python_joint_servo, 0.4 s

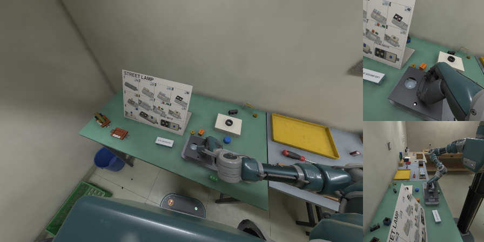R joints 59 53 -105 138 2 -69 122, 372 -37 941, 8 42 -90, 99 -16 1, 18, tips 15 26 124, 15 71 125, 7 45 63, -10 42 56, -22 42 51. Torso joints 800. Base. Camera 123 11 1511, 56 12 -82, 20 -98 0
arm.servo_j([1.022, 0.933, -1.827, 2.411, 0.034, -1.209, 2.124])
arm.gripper.move(0.018)
arm.move_thumb(0.015, 0.026, 0.124)
arm.move_index(0.015, 0.071, 0.125)
arm.move_middle(0.007, 0.045, 0.063)
arm.move_ring(-0.010, 0.042, 0.056)
arm.move_little(-0.022, 0.042, 0.051)
torso.move(0.800)
base.move(0.000, 0.000, 0.000)

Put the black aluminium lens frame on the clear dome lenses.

arm.servo_j([1.018, 0.932, -1.828, 2.406, 0.030, -1.205, 2.125])
arm.gripper.move(0.002)
arm.move_thumb(0.016, 0.042, 0.120)
arm.move_index(0.017, 0.056, 0.122)
arm.move_middle(0.007, 0.045, 0.062)
arm.move_ring(-0.010, 0.042, 0.057)
